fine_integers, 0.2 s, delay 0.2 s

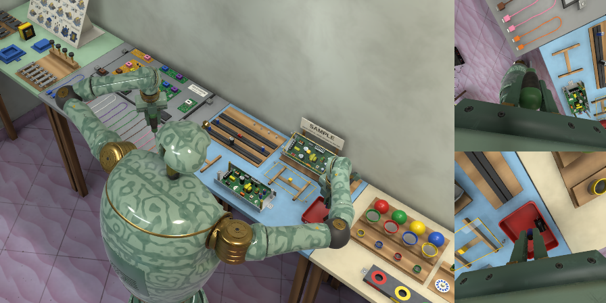R 580 -300 76, 1 0 -100, -33 -94 0, 12. L 338 357 257, 0 -1 -100, 79 -61 0, 29. Base. Camera -539 -695 1602, 52 41 -75, 64 -77 2
57983,-30001,7566,-30961,5253,-87,1153,33763,35702,25682,28160,13778,-104,2889,0,0,0

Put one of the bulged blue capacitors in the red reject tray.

57854,-30070,4295,-30940,5389,-79,48,33773,35697,25709,28159,13779,-103,1907,0,3,1
